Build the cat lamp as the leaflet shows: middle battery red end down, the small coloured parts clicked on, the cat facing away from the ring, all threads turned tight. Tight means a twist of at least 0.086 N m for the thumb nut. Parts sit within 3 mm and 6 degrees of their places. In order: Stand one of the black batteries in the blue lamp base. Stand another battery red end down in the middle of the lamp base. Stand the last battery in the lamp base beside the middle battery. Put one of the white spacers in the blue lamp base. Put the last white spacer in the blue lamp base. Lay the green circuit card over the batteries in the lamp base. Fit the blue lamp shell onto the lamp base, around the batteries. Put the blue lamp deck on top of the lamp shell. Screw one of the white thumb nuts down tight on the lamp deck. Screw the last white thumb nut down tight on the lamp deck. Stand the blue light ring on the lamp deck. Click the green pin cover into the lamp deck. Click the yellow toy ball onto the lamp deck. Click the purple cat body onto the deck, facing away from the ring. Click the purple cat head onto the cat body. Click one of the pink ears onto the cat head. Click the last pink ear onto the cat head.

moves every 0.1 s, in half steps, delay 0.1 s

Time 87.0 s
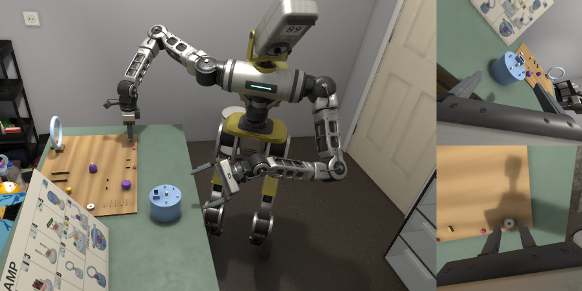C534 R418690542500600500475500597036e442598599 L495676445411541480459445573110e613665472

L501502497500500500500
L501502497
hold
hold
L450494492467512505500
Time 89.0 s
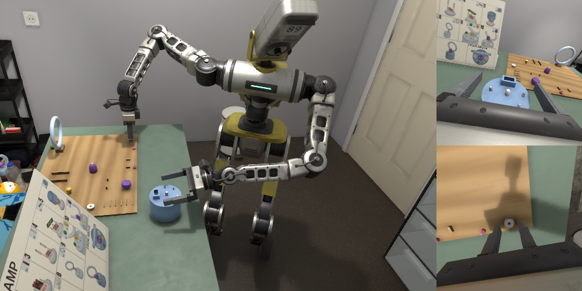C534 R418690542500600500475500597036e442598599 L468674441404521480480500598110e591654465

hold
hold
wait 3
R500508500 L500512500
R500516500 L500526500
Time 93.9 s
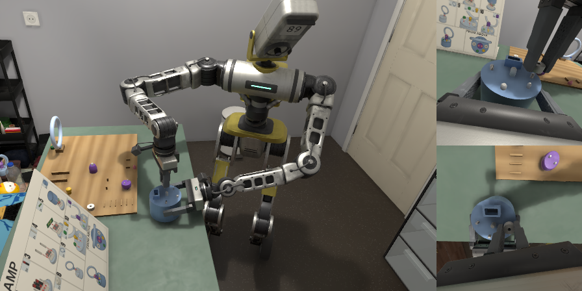C534 R468676451500600500455500589021e432624513 L467688442404521480480500598103e588660469

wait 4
R500504500499500503500
R500510500
R501516502
R501516502
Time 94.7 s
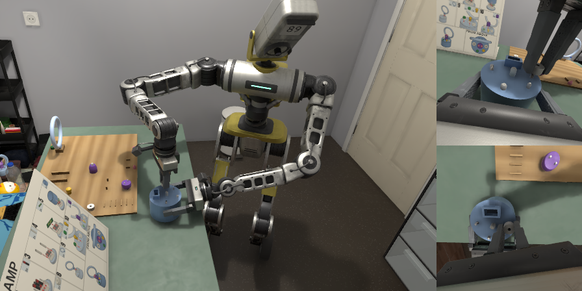C534 R468677451499600500455500589021e432624513 L468688442404521480480500598103e588660469

R500510500
R500504500
hold
hold
R500502500500546500505
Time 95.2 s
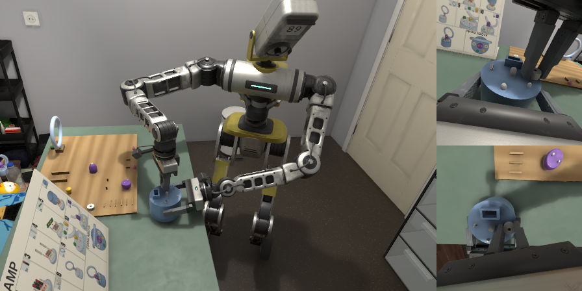C534 R468679451499600500455500589021e432625513 L468688442404521480480500598103e588660469

R500502500500592500500
R500502500498606501500
R500502500498608501500
R500502500500610500500
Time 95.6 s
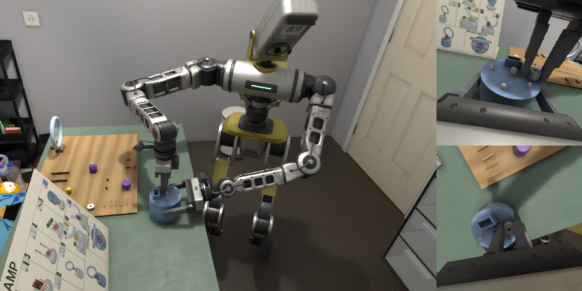C534 R468679451499600500508500600021e432626513 L468688442404521480480500598103e588660469

R500502500498610501500e500500500
R500502500498608501500
R500502500497608499500
R500502500497608499500
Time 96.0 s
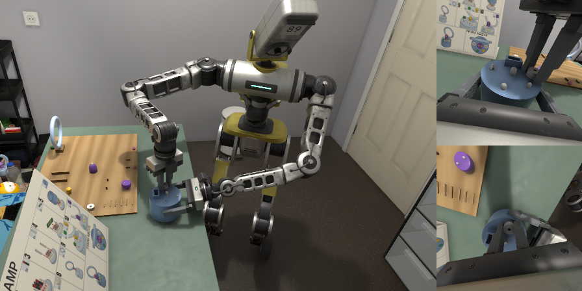C534 R468679451499600500579501561021e432627513 L468688442404521480480500598103e588660469

R500502500498608501500
R500502500498608501500
R500502500498608501500
R500502500498608501500
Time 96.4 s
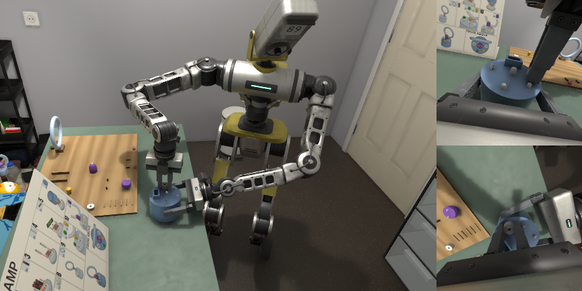C534 R468679451499600500599501484021e433629513 L468688442404521480480500598103e588660469

R500502500498610501500
R500502500498610501500e500502500
R500502500497608499500
R500502500497608499500
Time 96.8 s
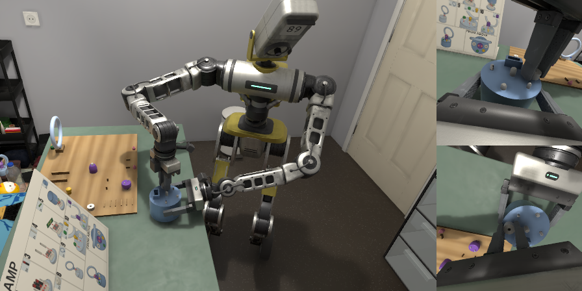C534 R468679451499600500554501416021e433630513 L467688442404521480480500598103e588660469

R500502500500608500500
R500500500500608500500
R500500500497606499500
R500500500497588499500
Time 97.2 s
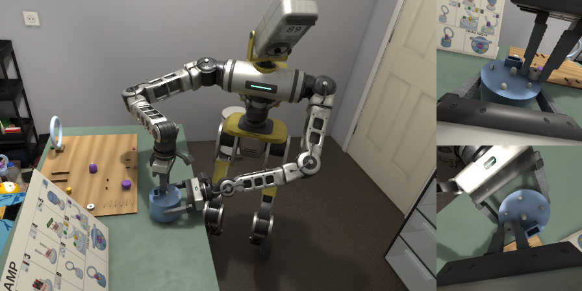C534 R468680451499600500475500403021e433632513 L468688442404521480480500598103e588660469

R500500500498564501510
R502500499500536500507
hold
R500500500
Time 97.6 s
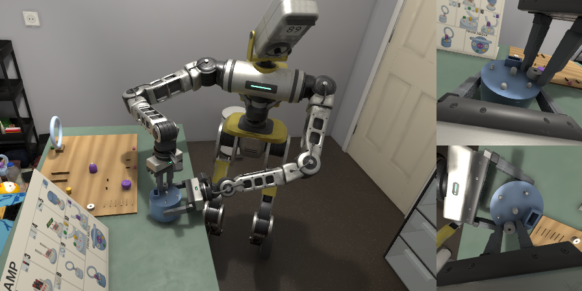C534 R468680451499600500432500427028e434633513 L468688442404521480480500598103e588660469

R500500500498492501500
R500500500500452500500
R500500500500408500500
R500500500500390500500
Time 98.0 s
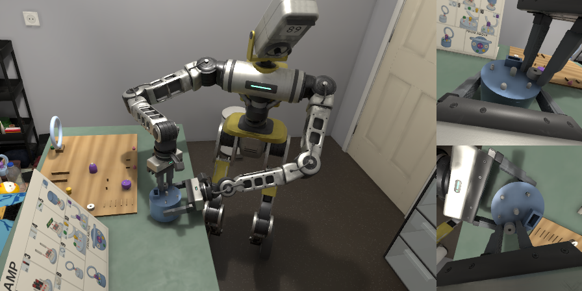C534 R468680451499600500443499418028e434633514 L468688442404521480480500598103e588660469

R500500500503388501500
R500500500503386501500
R500500500500386500500
R498500501500388500500e496484500
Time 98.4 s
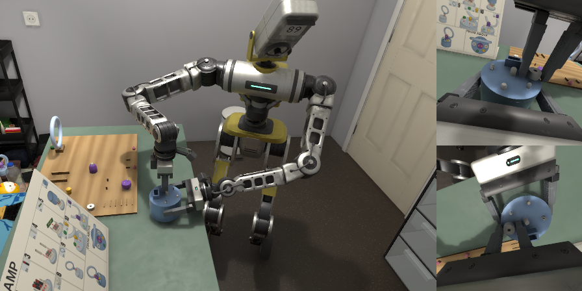C534 R468680451499600500525501403028e433631513 L468688442404521480480500598103e588660469

R500500500502386499500
R500500500503386501500
R500500500500386500500
R500500500500386500500
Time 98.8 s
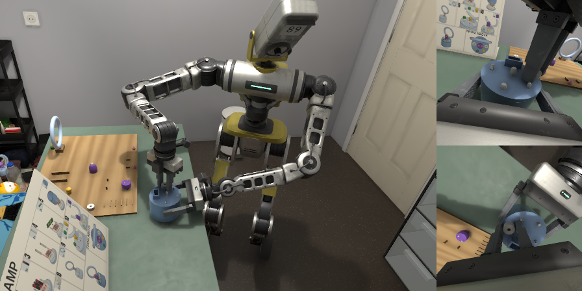C534 R468680451499600500590501456028e433629513 L468688442404521480480500598103e588660469

R500500500500388500500
R500500500502388499500
R500500500503386501500
R500500500501386502500
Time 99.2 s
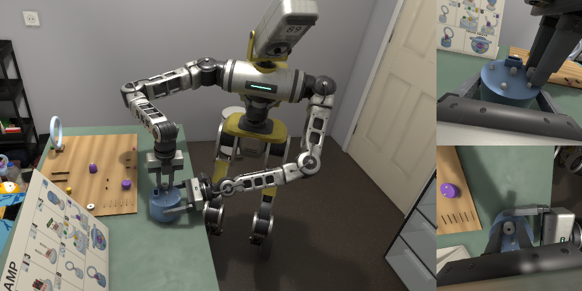C534 R468680451499600500592501539028e432628513 L468688442404521480480500598103e588660469

R500500500500386500500
R500500500502388499500
R500500500502388499500
R500500500500386500500
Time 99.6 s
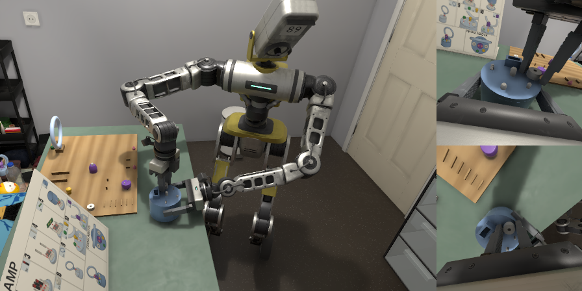C534 R468680451499600500530500596028e432626513 L467688442404521480480500598103e588660469

R500500500500386500500
R500500500503386501500
R500500500503386501500e499488498
R500500500500388500500
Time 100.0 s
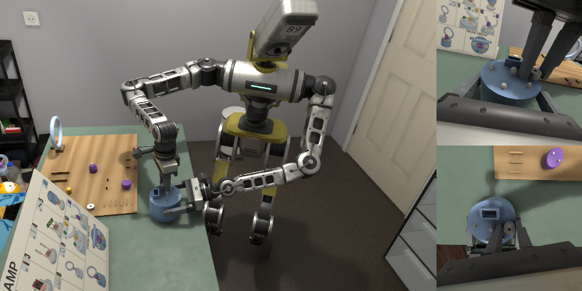C534 R468680451499600500446499584028e432626513 L467688442404521480480500598103e588660469

R500498500500388500500
R500500500503386501500
R500500500503390501500
R500500500500408500500
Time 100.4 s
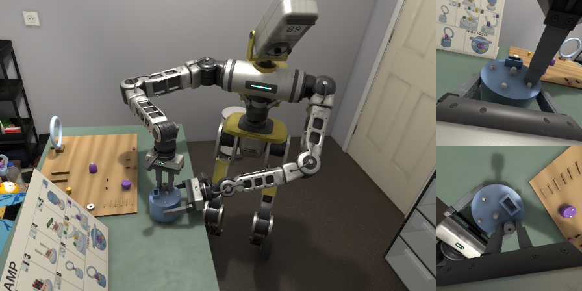C534 R468680451499600500401499514028e432624513 L468688442404521480480500598103e588660469

R500500500500432500500
R500500500500462500500
R500500500
hold
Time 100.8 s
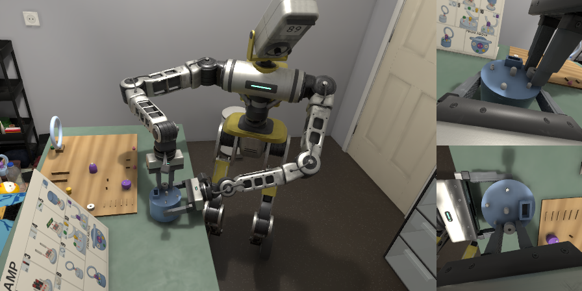C534 R468680451499600500407499462028e432623513 L468688442404521480480500598103e588660469

hold
R500500500500500500490
hold
hold
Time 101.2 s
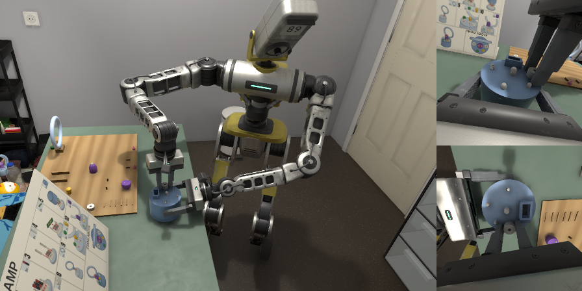C534 R468680451499600500408499461022e432623513 L467688442404521480480500598103e588660469

hold
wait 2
R500500500500548500500
R500500500500596500500
R500500500498612501500
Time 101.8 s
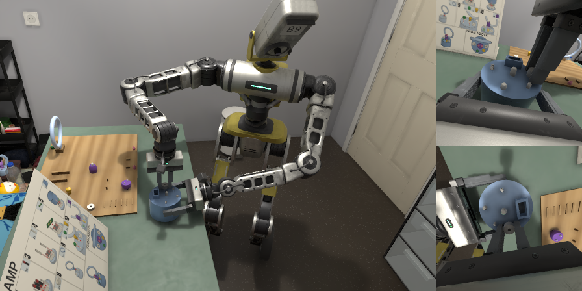C534 R468680451499600500401499486022e432624513 L467688442404521480480500598103e588660469

R500500500498614501500
R500500500500614500500e500500500
R501500502500614500500
R501500502498614501500
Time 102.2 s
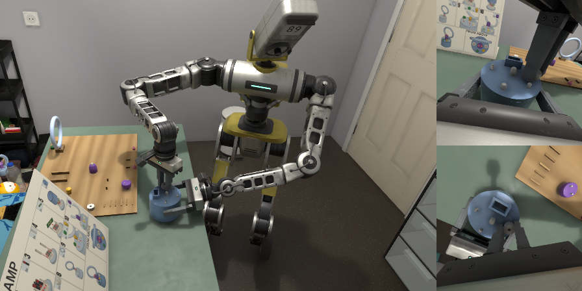C534 R468680451499600500425499566022e432625513 L467688442404521480480500598103e588660469

R502500499497612499500
R502500499497612499500
R502500499497614499500
R502500499497614499500
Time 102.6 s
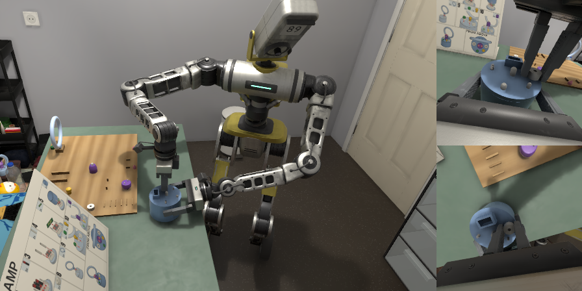C534 R468680451499600500501500600022e432626513 L467688442404521480480500598103e588660469

R502500499497614499500
R502500499497614499500e500500500
R502500499497614499500
R502500499497612499500
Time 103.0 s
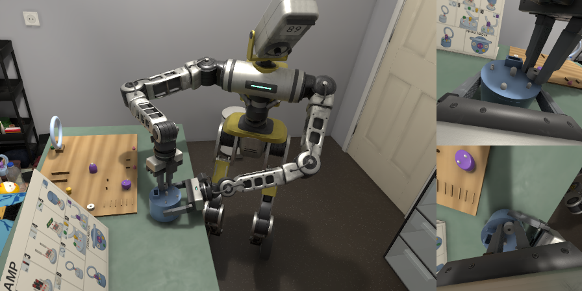C534 R468680451499600500577501563022e432627513 L467688442404521480480500598103e588660469

R502500499497612499500
R502500499498614501500
R501500497498614501500
R501500497498614501500
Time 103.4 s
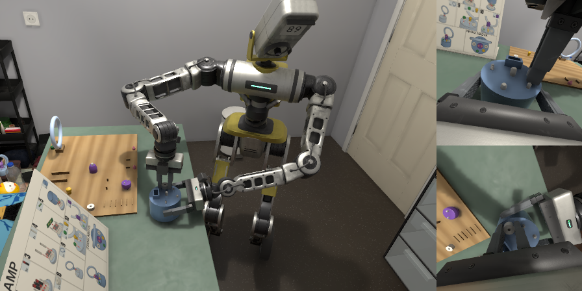C534 R468680451499600500598501482022e433628513 L467688442404521480480500598103e588660469

R499500498497614499500
R499500498497614499500
R499498498498614501500e500502500
R499498498498612501500
